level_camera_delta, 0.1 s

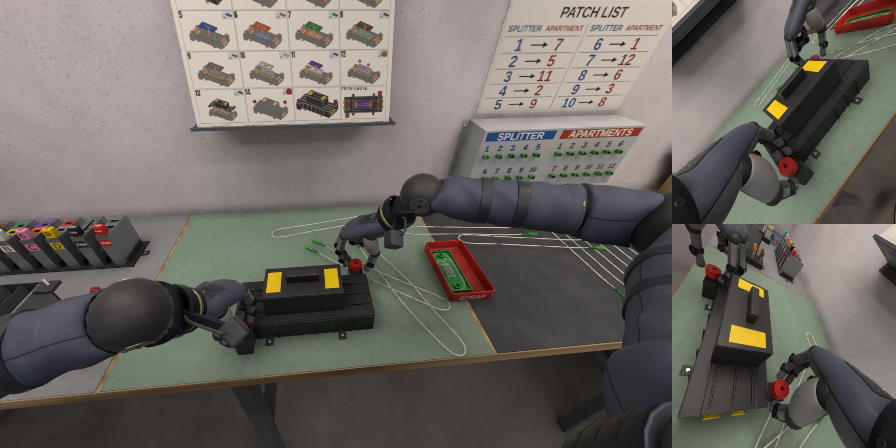R 47 446 420, 1 100 -1, -91 1 42, 31, tips 15 24 124, 24 70 125, 6 71 125, -10 40 62, -21 39 57. L -172 446 262, 1 100 0, -24 0 -97, 32, tips 15 -23 124, 24 -70 126, 6 -70 126, -10 -40 66, -21 -39 59. Base. Head -20 39. Camera 519, 0 63 78, 100 0 0

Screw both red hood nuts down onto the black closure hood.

R500500501500462501501t500500500i500501500m500500500r500500502l500500502 L501500500500462501499t500500500i500500500m500501500l500500500 B500500500
